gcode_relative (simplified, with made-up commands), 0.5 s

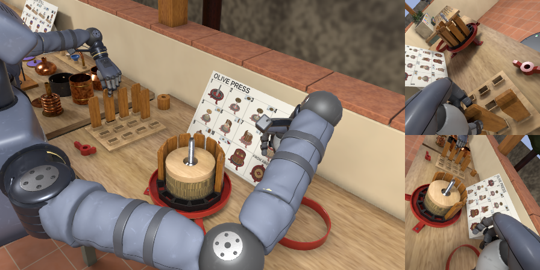R 540 -309 322, 0 0 -100, 34 94 0, 49, tips 15 3 125, 15 90 125, 6 44 75, -10 40 66, -22 39 60. L 472 505 158, 0 0 -100, -12 99 0, 6, tips 15 -29 124, 16 -57 125, 7 -44 69, -10 -40 62, -21 -40 56. Base. Camera 4 -737 833, 50 66 -56, 81 -58 4

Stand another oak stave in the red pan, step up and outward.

T2 G91 G1 X-1.7 Y-108.7 Z36.5 A0.0 B-0.3 C15.1 S0.0
T2 M100 (middle) 0.1 -0.2 -3.5
T2 M100 (ring) 0.1 0.0 -3.1
T2 M100 (little) -0.7 0.1 -1.9
